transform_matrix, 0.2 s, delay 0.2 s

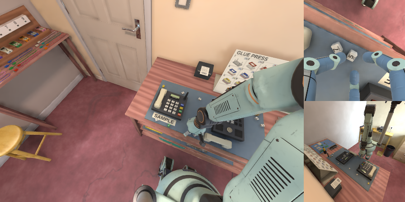R 268 83 846, 0 0 -100, 5 100 0, 34, tips 0 -25 146, 21 13 147, -21 12 147. Base. Camera 33 235 1508, 44 18 -88, 38 -92 0
matrix: -0.999 0.047 -0.001 0.268 0.047 0.999 0.000 0.083 0.001 0.000 -1.000 0.846; gripper: 0.034; thumb: 0.000 -0.025 0.146; index: 0.021 0.013 0.147; middle: -0.021 0.012 0.147
base: 0.000 0.000 0.000

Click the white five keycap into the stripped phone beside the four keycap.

matrix: -0.998 0.064 -0.001 0.269 0.064 0.998 0.000 0.084 0.001 0.000 -1.000 0.835; gripper: 0.021; thumb: 0.000 -0.018 0.147; index: 0.015 0.009 0.147; middle: -0.015 0.008 0.147
